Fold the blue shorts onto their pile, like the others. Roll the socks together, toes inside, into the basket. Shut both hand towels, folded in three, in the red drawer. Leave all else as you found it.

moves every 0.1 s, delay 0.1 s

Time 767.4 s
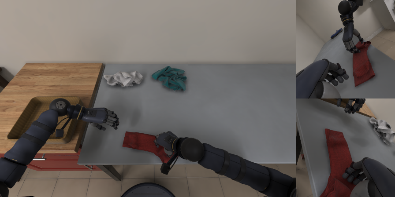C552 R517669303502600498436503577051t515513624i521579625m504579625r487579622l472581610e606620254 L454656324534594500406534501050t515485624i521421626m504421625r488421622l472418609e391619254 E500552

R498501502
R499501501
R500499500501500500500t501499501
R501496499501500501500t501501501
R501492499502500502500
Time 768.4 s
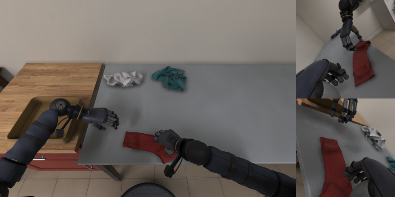C552 R517662303495600507436492577057t515511624i521582625m504582625r487582622l472585610e610618250 L454656324534594500406534501050t515485624i521421626m504421625r488421622l472418609e391619254 E500552

R505495495507500506500
R507496491507500506500
R509497488508500506500
R510498486508500507500
R510499486507500506500e514485475
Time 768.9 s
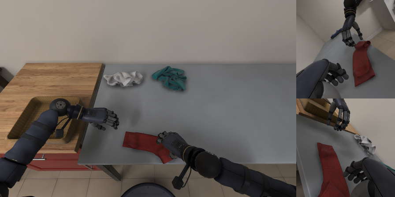C552 R520659299484597520438474574056t515511624i521582625m504582625r487582622l472585610e617613237 L454656324534594500406534501050t515485624i521421626m504421625r488421622l472418609e391619254 E500552

R508500488505500504500
R506500492503500503500
hold
hold
hold
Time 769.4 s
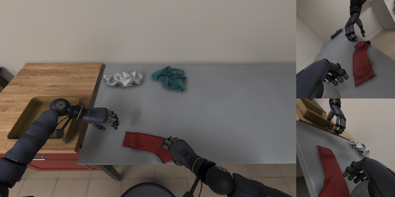C552 R523659295478594526440466572056t515511624i521582625m504582625r487582622l472585610e620609231 L454656324534594500406534501050t515485624i521421626m504421625r488421622l472418609e391619254 E500552

hold
R502501499500502500500t500501500i500499500m500499500l500499500
R505502498500505500500t500505500i500497500r500497500l500496500
R508504497500507500500t499503500m500497500l500498500
R509506496500509500500t500507500i500496500r500495500l500496500
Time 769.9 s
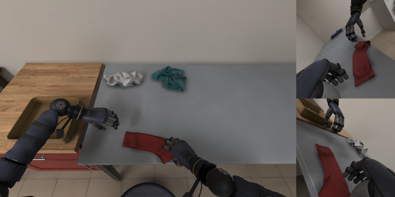C552 R525660294479594528445466576051t515514624i521580625m504581625r487580622l472582610e619609227 L454656324534594500406534501050t515485624i521421626m504421625r488421622l472418609e391619254 E500552

R507507497500510500500t501518497i499490499m500494499
R504508498500510500500t500503500i500498500m500499500
R502509499t500511498i500493499m500495499
R501509500t499492501i500503500m500499500
R500510500
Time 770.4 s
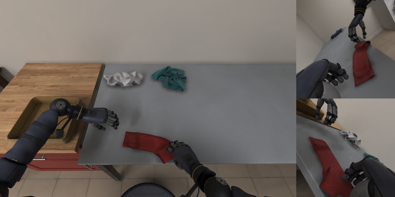C552 R527665293483594530455466582033t515526623i521572625m504575625r487577622l472579610e615612219 L454656324534594500406534501050t515485624i521421626m504421625r488421622l472418609e391619254 E500552

R500511500m500501501
R500509499
R500507499
hold
R500501501
